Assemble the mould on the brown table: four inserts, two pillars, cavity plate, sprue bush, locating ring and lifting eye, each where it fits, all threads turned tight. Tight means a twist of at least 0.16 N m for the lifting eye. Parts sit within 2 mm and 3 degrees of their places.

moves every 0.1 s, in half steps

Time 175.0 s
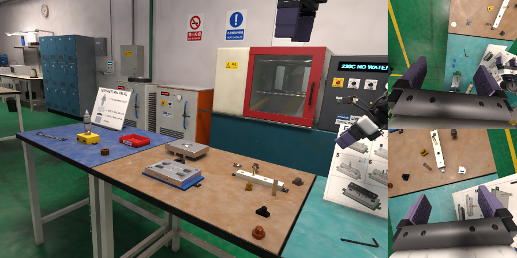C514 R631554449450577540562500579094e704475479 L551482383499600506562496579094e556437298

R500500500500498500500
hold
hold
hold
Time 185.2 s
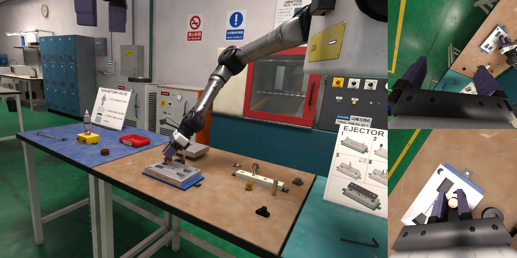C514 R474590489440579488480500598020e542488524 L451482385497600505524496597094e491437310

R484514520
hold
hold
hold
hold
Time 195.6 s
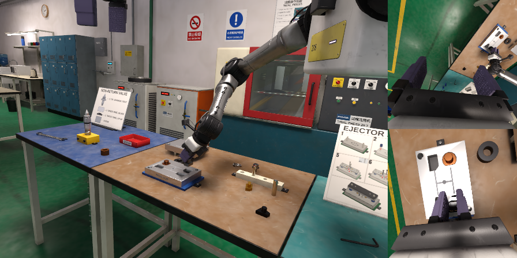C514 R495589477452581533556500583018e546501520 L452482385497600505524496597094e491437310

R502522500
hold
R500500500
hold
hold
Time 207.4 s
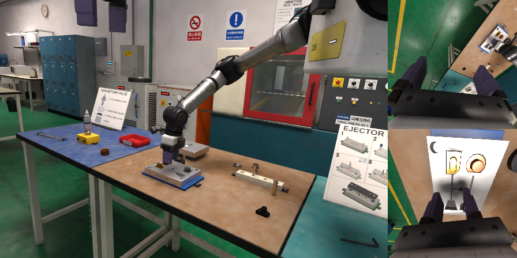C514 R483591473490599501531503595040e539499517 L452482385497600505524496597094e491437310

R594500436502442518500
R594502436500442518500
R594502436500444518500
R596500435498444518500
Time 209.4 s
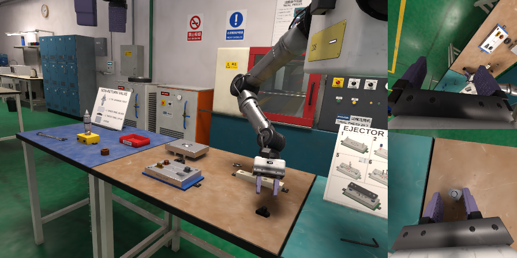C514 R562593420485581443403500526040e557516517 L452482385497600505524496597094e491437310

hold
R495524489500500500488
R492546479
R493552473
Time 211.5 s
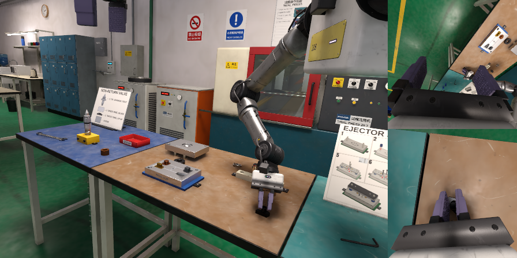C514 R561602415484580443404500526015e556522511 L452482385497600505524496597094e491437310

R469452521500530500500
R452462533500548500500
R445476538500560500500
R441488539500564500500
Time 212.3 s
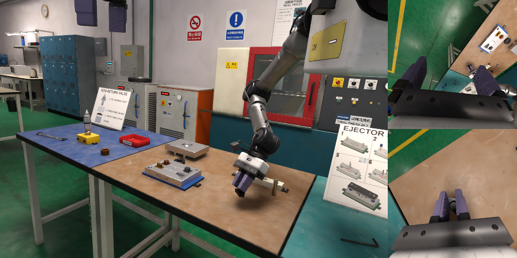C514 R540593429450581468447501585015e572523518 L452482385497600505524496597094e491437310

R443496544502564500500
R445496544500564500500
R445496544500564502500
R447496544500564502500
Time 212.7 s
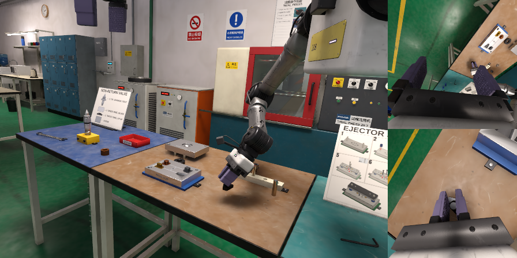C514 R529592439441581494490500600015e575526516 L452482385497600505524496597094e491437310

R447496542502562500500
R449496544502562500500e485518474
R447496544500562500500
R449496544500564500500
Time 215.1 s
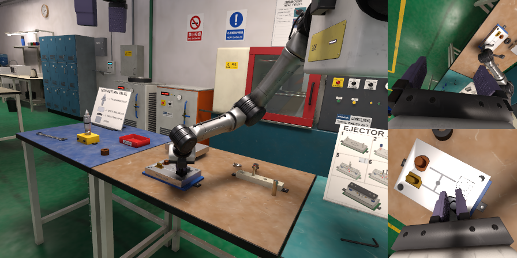C514 R492594470496581559600500506015e558537489 L452482385497600505524496597094e491437310

R500510500
R500510500
R500510500
R500510500
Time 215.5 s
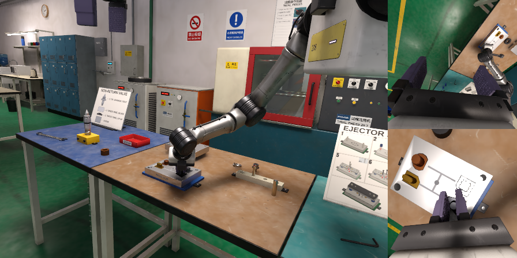C514 R492596470496581559600500506015e558538489 L452482385497600505524496597094e491437310

R500508500
hold
hold
R500500500
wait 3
R500500500500500500513
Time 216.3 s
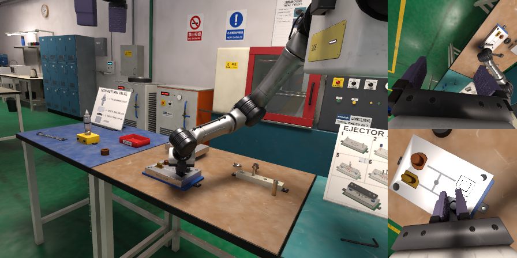C514 R492597470496581559600500506015e558538488 L452482385497600505524496597094e491437310

hold
hold
hold
R500496500
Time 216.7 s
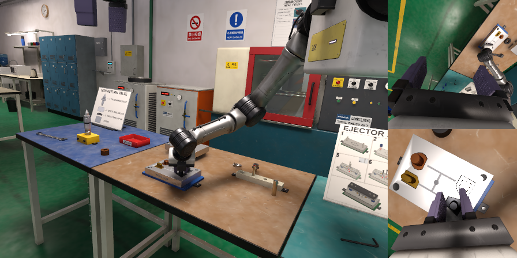C514 R492597470496581559600500506028e558538488 L452482385497600505524496597094e491437310

R500480500
R506460501500500500508
R524442503500498500500
R550440506500494500500
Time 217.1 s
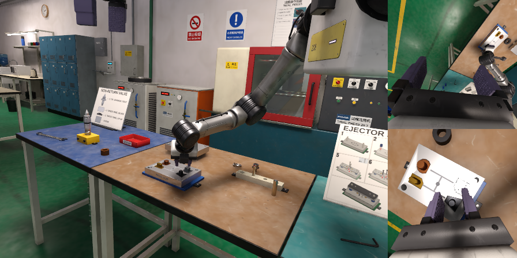C514 R495588470495581559600501507036e560537492 L451482385497600505524496597094e491437310

R585458510500490500500
R613482513500488498500
R627498515500488498500
R625502515500488500500
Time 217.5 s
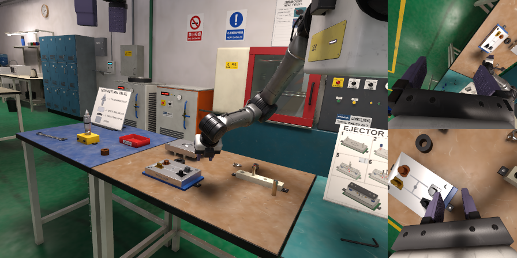C514 R518584473491581558599501515036e575536504 L452482385497600505524496597094e491437310

R625502513500486500500
R625502513500486498500
R625502513500486498500
R625502513500488500500
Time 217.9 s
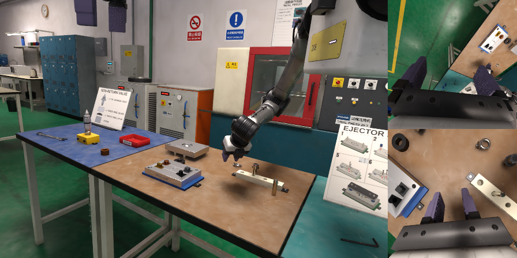C514 R543584475485581557597501525036e593531515 L452482385497600505524496597094e491437310

R625502515500488500500
R619506512500488498500
R595520511500490498500
R564530505500492500500
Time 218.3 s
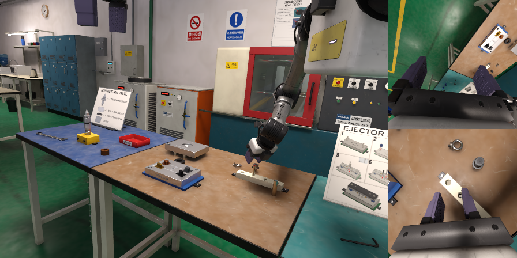C514 R566587478481581555595500533036e607523522 L452482385497600505524496597094e491437310

R530524503
R510510501
hold
hold
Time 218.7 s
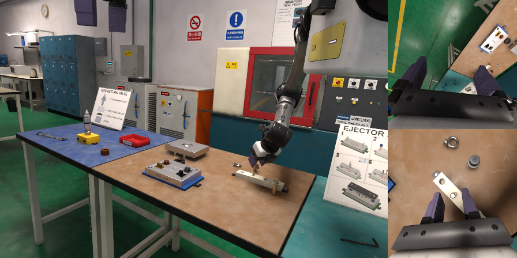C514 R568589478480581555594501534036e609523522 L452482385497600505524496597094e491437310

R495524507500500498488
R492546517
R492550521
R494540517
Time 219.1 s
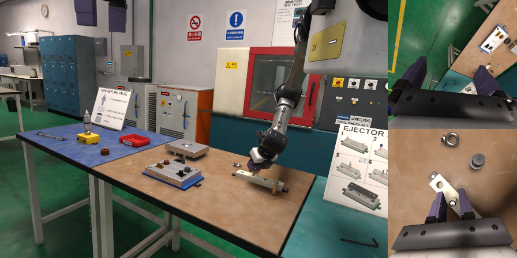C514 R567597481480581555594500534024e609523521 L452482385497600505524496597094e491437310

R497524512
hold
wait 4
R500500500500500500476
hold
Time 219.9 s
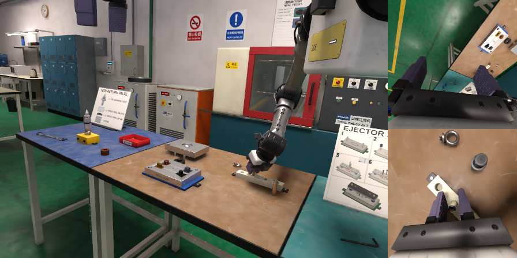C514 R566599482480581555594500534024e608524521 L452482385497600505524496597094e491437310

hold
hold
hold
hold
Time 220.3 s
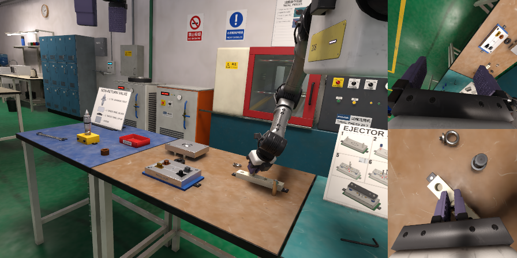C514 R566599482480581555594500534011e608524521 L452482385497600505524496597094e491437310

hold
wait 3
R500486500
R498472500
R496458502
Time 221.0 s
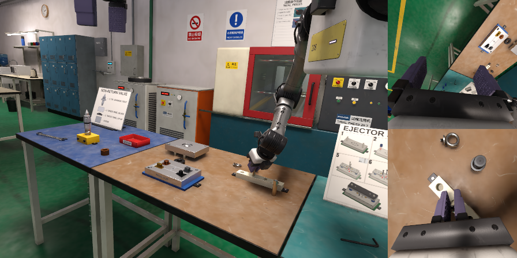C514 R566596482480581555594500534011e609523522 L452482385497600505524496597094e491437310

R484452500500498500500
R442460499500488500500
R398476498500480500500
R371488497500476500500
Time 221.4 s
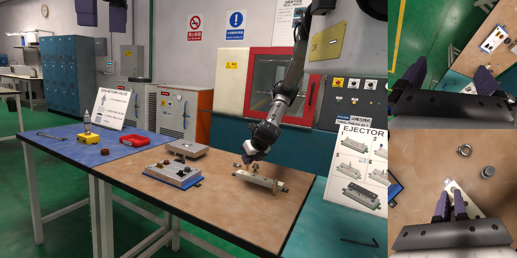C514 R556589482476581554591500541011e603522524 L452482385497600505524496597094e491437310

R365494498500474500500
R365496498500472500500
R365496498500472500500
R366494496498472502500e423500491
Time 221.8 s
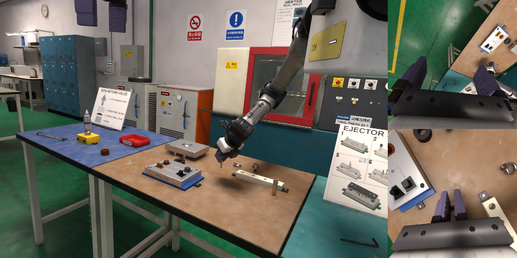C514 R528588482467581548582499557011e589524522 L452482385497600505524496597094e491437310

R373496497498472502500e427496489
R401506501500478500500
R436514499500486500500
R472514497
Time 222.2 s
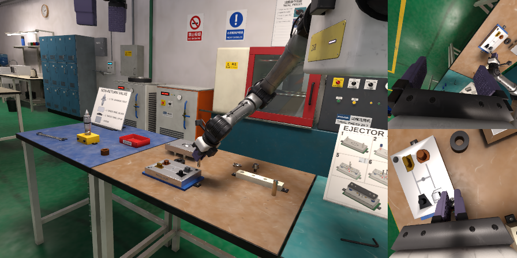C514 R507589481460581542572499569011e577524519 L451482385497600505524496597094e491437310

hold
hold
hold
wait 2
R500504500
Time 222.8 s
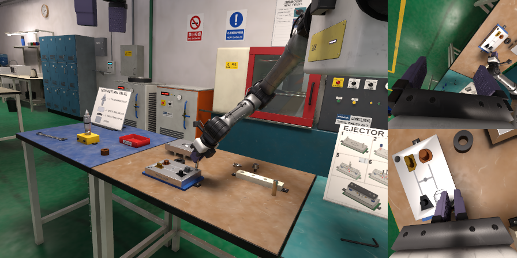C514 R506589481459581542572500570011e576524519 L452482385497600505524496597094e491437310

R500510500
R502512500
R502512500
R500512500
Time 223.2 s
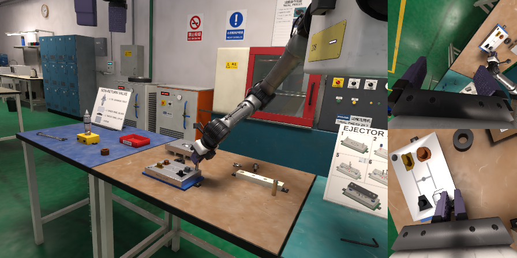C514 R506591481459581542572500570011e577525518 L452482385497600505524496597094e491437310

R500512500
R500512500
R500512500
R500512500
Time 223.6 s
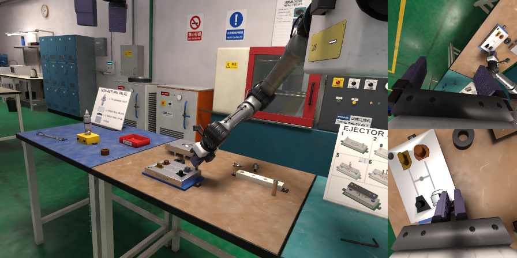C514 R506594481460581542572500570011e576526517 L452482385497600505524496597094e491437310

R500510500
R500510500
R500510500
R500508500
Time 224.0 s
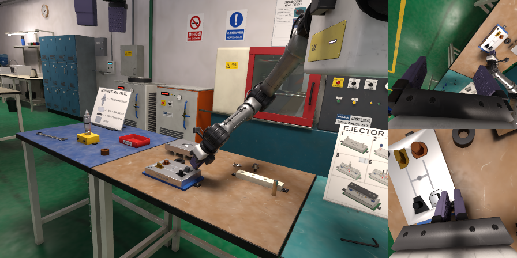C514 R506596481459581542572500570011e576527516 L452482385497600505524496597094e491437310

hold
hold
R500500500
hold
hold
hold
R500500500500500500513
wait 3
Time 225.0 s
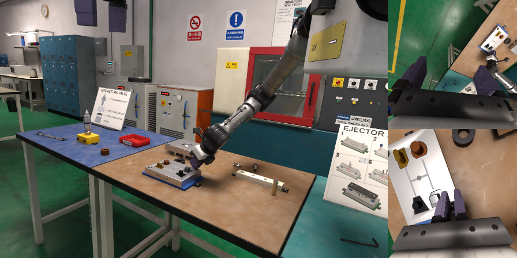C514 R506596481459581542572500570013e576527516 L452482385497600505524496597094e491437310

hold
hold
R500494500
R502476500
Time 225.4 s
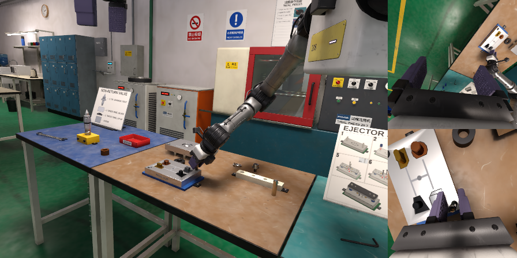C514 R506596481460581542572500570024e576526516 L452482385497600505524496597094e491437310

R513460495500496500516
R540456485500488502500
R574464470502478502500
R601480459502470500500
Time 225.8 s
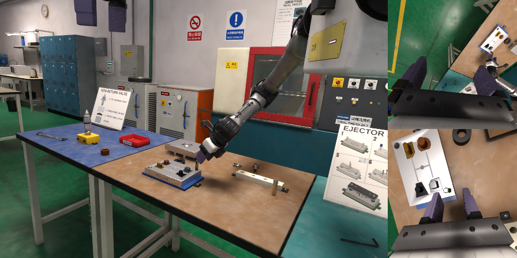C514 R516587477454581538564500577040e581523521 L452482385497600505524496597094e491437310

R612494453500466500500
R616500451500466502500
R618502451500466502500
R618502451502466502500
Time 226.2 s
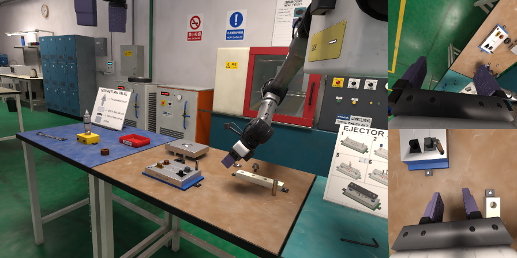C514 R540587467446580526543500590040e593520525 L452482385497600505524496597094e491437310

R616500451502466502500
R616500451500466502500
R618500451500466500500
R618502451500466500500e543498497
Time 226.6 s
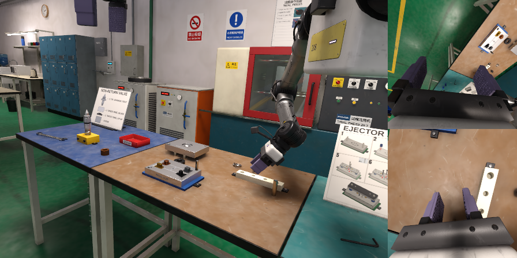C514 R564587457440579512520500598040e604519526 L452482385497600505524496597094e491437310

R612504453500468502500e537500494
R591514462500474502500
R566520473500482500500
R532516486500490500500
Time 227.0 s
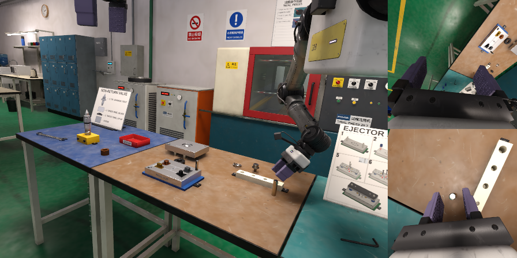C514 R582590450438579502504500600040e611520524 L452482385497600505524496597094e491437310

R509506495
hold
hold
R492518501500500500488
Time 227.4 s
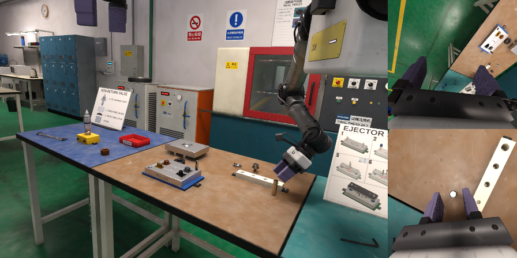C514 R582590450438579501503500600040e611520524 L452482385497600505524496597094e491437310

R484534502
R478538501
R482532502500500498500
R486530502
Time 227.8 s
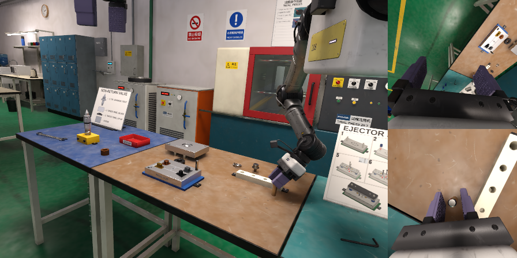C514 R578598450439579502503500600028e609523522 L452482385497600505524496597094e491437310

R488526501
R492516499
hold
hold
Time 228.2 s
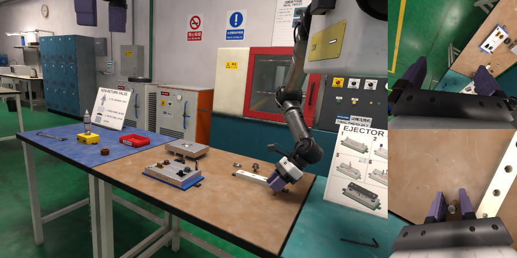C514 R577600450439579502503500600028e608524521 L452482385497600505524496597094e491437310

hold
R500500500500500500472
hold
hold
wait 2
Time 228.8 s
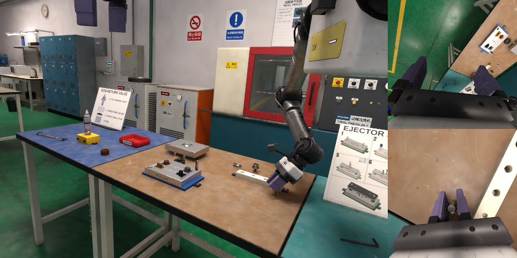C514 R577600450439579502503500600016e608524521 L452482385497600505524496597094e491437310

hold
hold
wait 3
R500480500
R500458500
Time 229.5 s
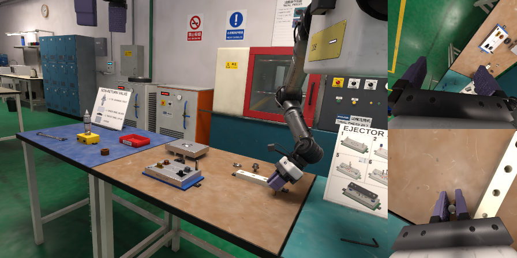C514 R577599450439579502503500600015e608524521 L452482385497600505524496597094e491437310

R498438502
R490430503
R465428508
R434438514
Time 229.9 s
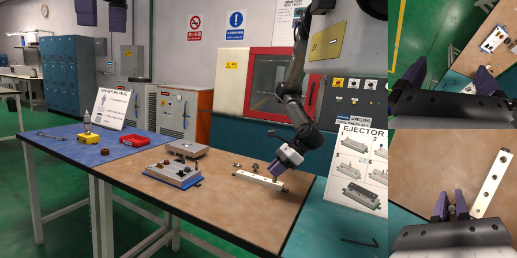C514 R574586451439579502503500600015e608518526 L452482385497600505524496597094e491437310

R402462525e451478523
R382484529e437484519
R372496529
R372500529
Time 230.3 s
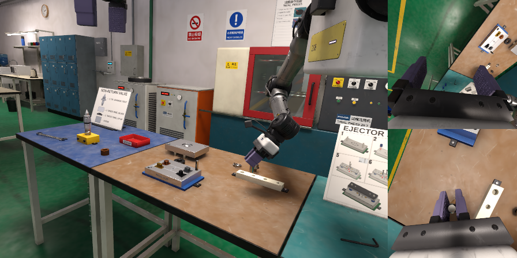C514 R551581456439579502503500600015e597515530 L452482385497600505524496597094e491437310

R372500531
R374500532
R374498532
R374498530
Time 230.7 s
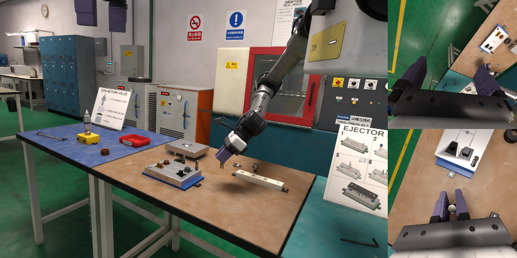C514 R525581463439579502503500600015e585513530 L452482385497600505524496597094e491437310

R374498532
R372498529
R374498532
R374498530
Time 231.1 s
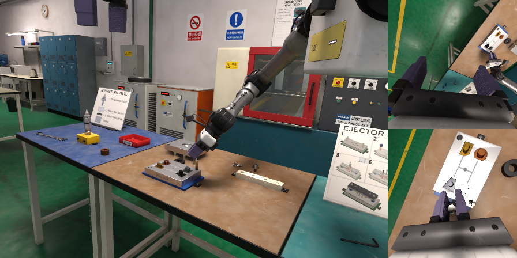C514 R499581469439579502503500600015e572512528 L452482385497600505524496597094e491437310

R374500532
R374500532
R374498532
R378500530
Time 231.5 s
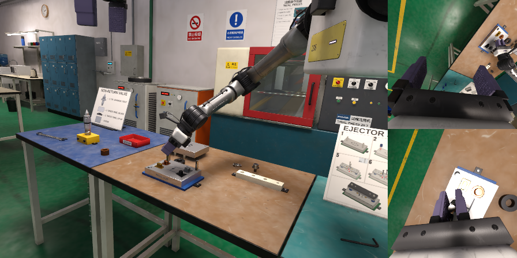C514 R472581475439579501503500600015e557510522 L452482385497600505524496597094e491437310

R400516525
R429534518
R467544508
R490540503
